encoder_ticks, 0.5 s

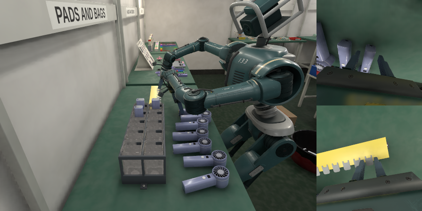R joints 106 66 -113 107 80 -65 44, 499 -334 881, 34 0 -94, 0 -100 0, 28. L joints 77 5 -84 83 95 -97 82, 374 -57 845, -31 -1 -95, 5 -100 0, 52. Torso joints 320. Base. Camera 483 903 1351, 2 -89 -45, -100 -1 -2
3255,2804,762,3270,2958,1303,2544,28,2927,2099,1096,2993,3123,950,2976,52,320,0,0,2048

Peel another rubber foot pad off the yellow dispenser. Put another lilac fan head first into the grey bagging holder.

3243,2803,758,3268,2948,1314,2548,28,2913,2101,1070,2986,3111,978,2964,52,320,0,0,2048
